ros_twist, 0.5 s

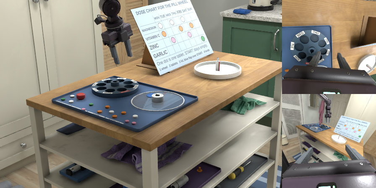R 356 -198 184, 9 97 -23, 96 -2 28, 110. L 382 583 118, 17 -17 -97, 70 -68 24, 55. Base. Camera -1182 374 564, 93 9 -36, 8 -100 -4

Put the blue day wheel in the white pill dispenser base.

right_twist: {linear: {x: -0.001, y: 0.000, z: 0.000}, angular: {x: 0.00, y: 0.00, z: 0.00}}
right_gripper: {position: 0.110}
left_twist: {linear: {x: -0.095, y: 0.049, z: -0.038}, angular: {x: 0.21, y: 0.34, z: 0.75}}
left_gripper: {position: 0.055}
cmd_vel: {linear: {x: 0.000, y: 0.000}, angular: {z: 0.000}}
